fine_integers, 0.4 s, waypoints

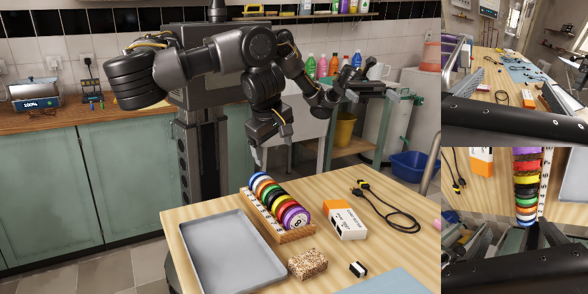R 470 -105 190, -18 36 -92, -5 -93 -35, 88. L 504 265 271, 81 -58 -7, -58 -81 2, 110. Base. Camera 984 -585 509, -78 48 -40, 54 84 -3
46984,-10519,18963,-27651,244,2569,8800,50382,26519,27116,19368,-6022,17948,11000,0,0,0

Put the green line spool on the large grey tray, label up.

50935,-10673,12604,-29776,3090,7466,8800,50391,26545,27111,19363,-6026,17943,11000,-3,-2,1
